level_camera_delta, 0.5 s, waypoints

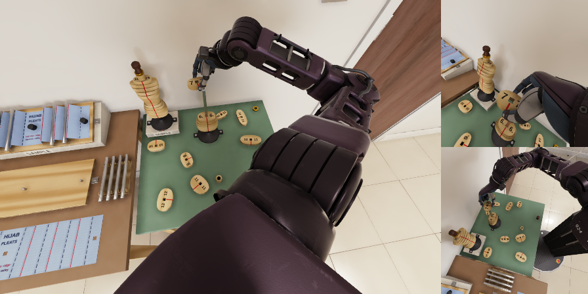R -68 368 429, -39 91 -16, -39 0 92, 22, tips 13 16 104, 13 63 105, 5 37 53, -8 36 47, -18 35 43. Base. Head -49 61. Camera 680, 0 87 49, 100 0 0

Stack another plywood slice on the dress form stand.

R513511524500516499486t501507499i500493499m500500501r500499500l500500500 B500500500 E501500
